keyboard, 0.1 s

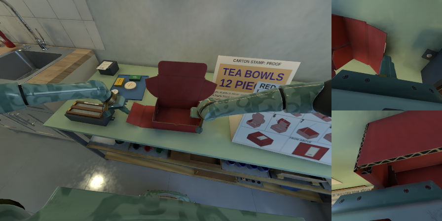R 183 515 370, 6 87 49, -99 0 12, 9. L -221 505 390, 36 92 13, -93 34 18, 0. Base. Head 6 52. Camera 539, 0 78 62, 100 0 0

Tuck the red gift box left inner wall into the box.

R> x2 L> d11 r7 s1 l1
